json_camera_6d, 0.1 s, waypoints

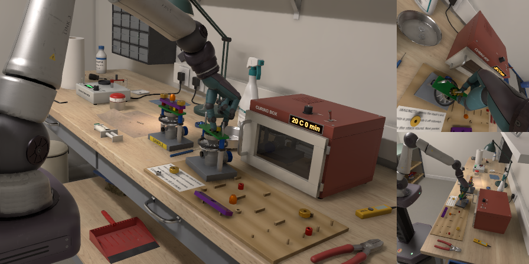R 51 -15 1080, -14 99 7, 91 10 41, 1, tips 15 36 124, 16 58 126, 7 46 63, -10 43 55, -22 42 50. Base. Camera 456, 7 -95 -31
{"arm": {"position": [0.051, -0.015, 1.080], "rotation": [-0.398, -0.122, 0.909, 0.907, 0.098, 0.410], "gripper": 0.001, "thumb": [0.015, 0.036, 0.124], "index": [0.016, 0.058, 0.126], "middle": [0.007, 0.046, 0.063], "ring": [-0.010, 0.043, 0.055], "little": [-0.022, 0.042, 0.050]}, "base": [0.000, 0.000, 0.000]}

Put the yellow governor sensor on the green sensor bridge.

{"arm": {"position": [0.052, -0.015, 1.082], "rotation": [-0.395, -0.142, 0.908, 0.910, 0.079, 0.408], "gripper": 0.000, "thumb": [0.016, 0.048, 0.120], "index": [0.018, 0.045, 0.121], "middle": [0.007, 0.045, 0.063], "ring": [-0.010, 0.044, 0.055], "little": [-0.022, 0.042, 0.050]}, "base": [0.000, 0.000, -0.001]}
